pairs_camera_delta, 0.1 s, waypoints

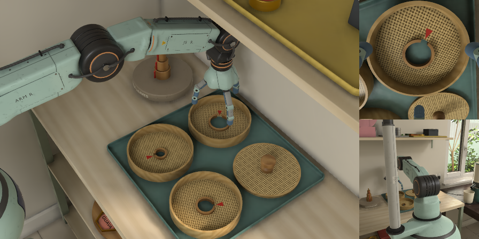R 120 -48 1456, 3 68 73, 98 12 -16, 133, tips 0 -75 147, 64 37 147, -64 37 147. Base. Camera 1122, 0 -68 -73

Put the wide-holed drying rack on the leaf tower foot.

position x=+2 y=+19 z=+17 rotation rx=+0.0 ry=-0.1 rz=-0.2 grip=+3 thumb thumb_x=+0 thumb_y=-1 thumb_z=+0 index index_x=+1 index_y=+1 index_z=+0 middle middle_x=-2 middle_y=+1 middle_z=+0 | base forward=+0 left=+0 turn_left=+0.0
